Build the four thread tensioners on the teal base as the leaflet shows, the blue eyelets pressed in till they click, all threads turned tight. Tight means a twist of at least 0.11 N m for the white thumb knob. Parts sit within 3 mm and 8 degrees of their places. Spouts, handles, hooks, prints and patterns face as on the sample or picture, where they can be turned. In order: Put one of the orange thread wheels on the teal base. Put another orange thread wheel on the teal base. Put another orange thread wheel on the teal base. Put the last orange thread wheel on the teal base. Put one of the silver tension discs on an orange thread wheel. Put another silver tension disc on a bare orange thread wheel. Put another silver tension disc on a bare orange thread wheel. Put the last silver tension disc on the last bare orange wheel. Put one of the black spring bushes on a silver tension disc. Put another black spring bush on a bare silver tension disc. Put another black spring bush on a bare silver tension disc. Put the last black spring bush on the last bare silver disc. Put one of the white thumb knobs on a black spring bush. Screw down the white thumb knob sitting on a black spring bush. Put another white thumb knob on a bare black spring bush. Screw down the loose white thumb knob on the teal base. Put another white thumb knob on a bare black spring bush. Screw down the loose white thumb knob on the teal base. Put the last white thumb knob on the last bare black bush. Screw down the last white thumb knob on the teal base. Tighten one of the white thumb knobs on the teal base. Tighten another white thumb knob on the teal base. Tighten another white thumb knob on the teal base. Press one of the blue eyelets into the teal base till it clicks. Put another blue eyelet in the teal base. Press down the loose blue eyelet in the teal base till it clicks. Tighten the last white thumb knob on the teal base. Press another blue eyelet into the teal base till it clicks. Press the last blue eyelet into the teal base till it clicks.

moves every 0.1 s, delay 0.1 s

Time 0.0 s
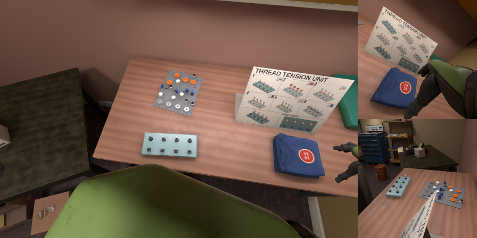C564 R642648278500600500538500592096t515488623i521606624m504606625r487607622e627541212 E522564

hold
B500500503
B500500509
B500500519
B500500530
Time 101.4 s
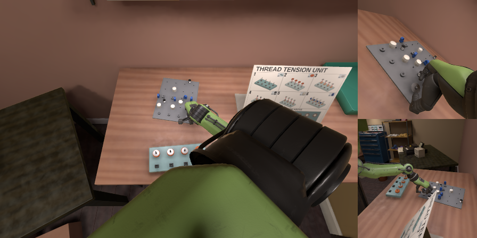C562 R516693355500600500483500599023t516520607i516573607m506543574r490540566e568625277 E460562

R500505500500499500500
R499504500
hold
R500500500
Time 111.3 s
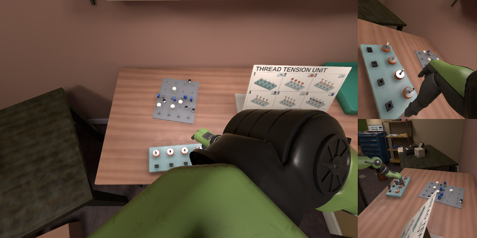C562 R525677311500600500441500581055t515497624i515592627m506544574r490540566e599600258 E460562

R494498524500510500500t500512500i500493499
R494500524500510500500t500512500i500490500
R494501524500510500500t500511500i500489500
R494501524500510500500t500510500i500489500
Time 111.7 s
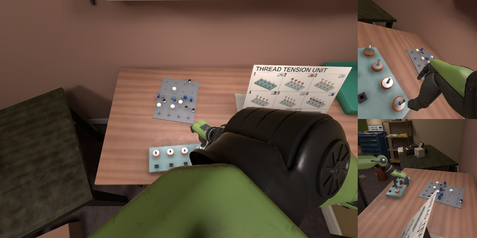C562 R523676321500600500453500588036t515512625i515582626m506544574r490540566e594606262 E460562

R494501525500510500500t500509500i500488500
R494501526500510500500t500508500i500493500
R494501526500510500500t500502500i500494500
R494501527500511500500t500503500
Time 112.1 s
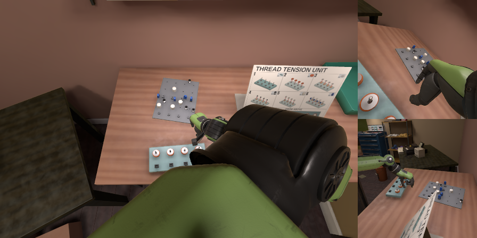C562 R521677331500600500467500594019t515523625i515570626m506544574r490540566e587613267 E460562

R494500529500510500500i500497499
R494500530500510500500t500507498i500493498m500500499r500501499
R494501530500509500500t500502500i500498500m499500500r500501500
R493501530500509500500t500504499i500495499m500500499r500500499
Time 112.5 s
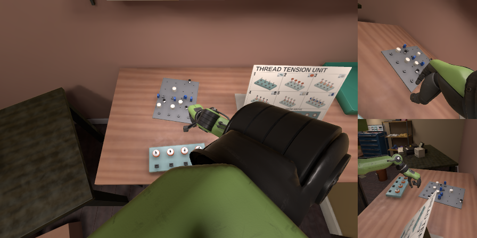C562 R518677344500600500482500598012t515527624i516565624m506544574r490540565e579619274 E460562

R494501529500508500500t501507498i501493498m500500497r500500497
R494500529500507500500t500499500i500503500m500500501r500500501
R494501530500506500500
R495504528500505500500i499506502
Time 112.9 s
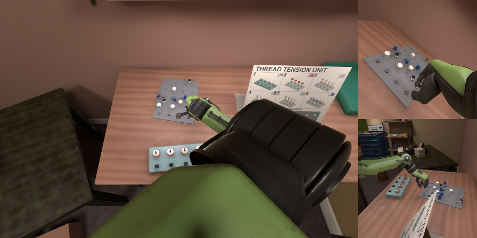C562 R516678355500600500493500600006t516531623i516561624m506543572r490540564e572622280 E460562

R496508522i499502501
R497510516
R499509509
R500507503500499500500
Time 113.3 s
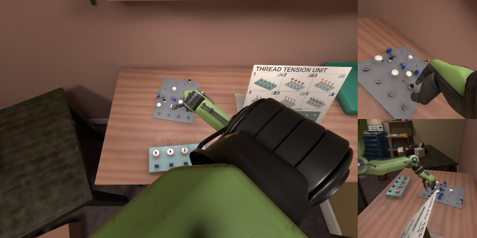C562 R513681364500600500497500600014t515526624i515567626m506543574r490541566e564624285 E460562

hold
hold
hold
R499505507
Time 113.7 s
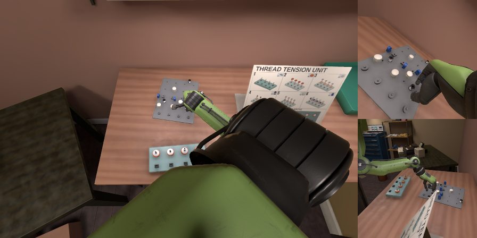C562 R513683365500600500497500600014t515526624i515567626m506543574r490541566e563625286 E460562

R498510513
R498512510500499500500
R500511504500498500500
R500509501
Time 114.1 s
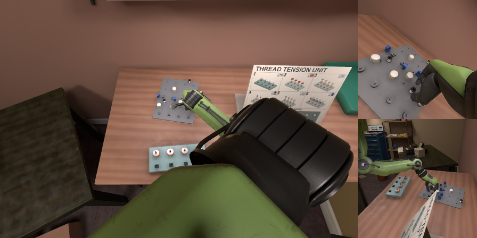C562 R513687369500600500496500600014t515526624i515567626m506543574r490541566e560626287 E460562

R500507500500499500500
R500505500500499500500
R500504500500499500500
hold
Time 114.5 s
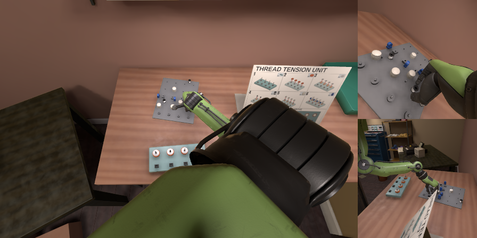C562 R513690369500600500494500600014t515526624i515567626m506543574r490541566e559626287 E460562

hold
hold
Rt500504500i500495500
hold
Rt500504501i500494500
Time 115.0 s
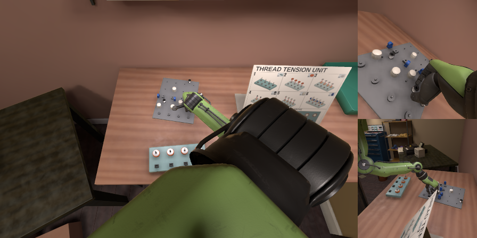C562 R513691369500600500494500600010t515529624i515564626m506543574r490541566e559626287 E460562

Rt500503501i501494500
Rt500504500i501494500
hold
Rt500506498i500495498m500500499r500500499
